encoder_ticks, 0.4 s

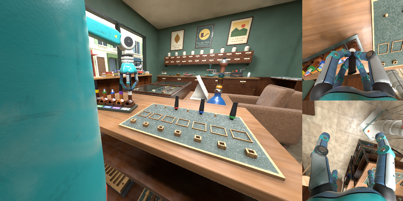R joints 90 83 -53 121 118 -105 -26, 341 -299 1128, 0 1 -100, 0 100 1, 126, tips 0 -73 123, 72 0 123, 0 72 123, -72 0 123. L joints 71 117 -84 106 -74 73 -25, 309 597 975, 2 2 -100, 89 -45 1, 14, tips 0 14 123, 14 0 122, 0 -14 123, -13 0 123. Torso joints 425. Base. Head 58 16. Camera 125 79 1064, 50 82 -28, 85 -53 0
3067,2996,1450,3427,3395,855,1751,126,0,-73,123,72,0,123,0,72,123,-72,0,123,2853,3383,1096,3251,1211,2879,1762,14,0,14,123,14,0,122,0,-14,123,-13,0,123,425,0,0,2048,2711,2235

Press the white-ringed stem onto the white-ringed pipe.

3070,2991,1448,3424,3394,853,1755,126,0,-73,123,72,0,123,0,72,123,-72,0,123,2839,3373,1083,3247,1207,2854,1760,0,0,5,118,1,0,116,-1,0,115,3,0,115,425,0,0,2048,2711,2236
